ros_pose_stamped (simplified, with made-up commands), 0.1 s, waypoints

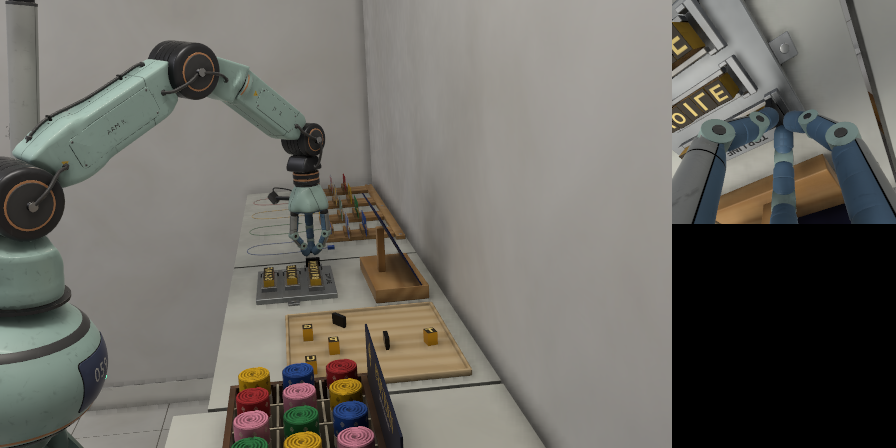R 449 422 863, 0 1 -100, 86 50 1, 5, tips 0 -14 148, 7 4 147, -8 4 147. Base. Camera 404 -1138 1326, 6 96 -25, 99 -8 -6
pose: {position: {x: 0.4488, y: 0.4221, z: 0.8629}, orientation: {x: -0.499, y: -0.867, z: -0.004, w: 0.001}}
gripper: {position: 0.0049}
thumb: {thumb_x: 0.0000, thumb_y: -0.0142, thumb_z: 0.1483}
index: {index_x: 0.0073, index_y: 0.0041, index_z: 0.1467}
middle: {middle_x: -0.0078, middle_y: 0.0042, middle_z: 0.1473}
base: {forward: 0.0000, left: 0.0000, turn_left: 0.000}

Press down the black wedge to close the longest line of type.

pose: {position: {x: 0.4494, y: 0.4215, z: 0.8632}, orientation: {x: -0.499, y: -0.867, z: -0.004, w: 0.001}}
gripper: {position: 0.0001}
thumb: {thumb_x: 0.0000, thumb_y: -0.0079, thumb_z: 0.1469}
index: {index_x: 0.0067, index_y: 0.0035, index_z: 0.1465}
middle: {middle_x: -0.0071, middle_y: 0.0037, middle_z: 0.1471}
base: {forward: 0.0003, left: -0.0005, turn_left: 0.000}
